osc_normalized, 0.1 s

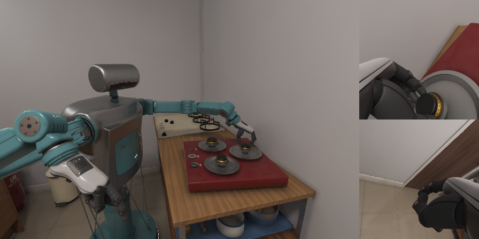R 403 -440 233, 0 0 -100, 99 -17 0, 0, tips 32 78 95, 29 110 121, 5 40 64. L 738 239 117, 0 0 -100, -98 -19 0, 33, tips 14 -22 124, 21 -71 126, 4 -69 125. Base. Camera 683 -660 529, -32 90 -29, 95 32 -5

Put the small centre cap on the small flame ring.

[0.000, 0.000, 0.000, 0.000, 0.000, 0.000, 1.00, 0.000, 0.000, 0.000, 0.000, 0.000, 0.000, 0.000, 0.000, 0.000, 0.000, 0.000, 0.000, 0.000, 0.000, 0.000, 0.26, -0.001, 0.007, 0.002, 0.001, -0.012, 0.002, 0.000, 0.000, 0.000, 0.000, 0.000, 0.000]
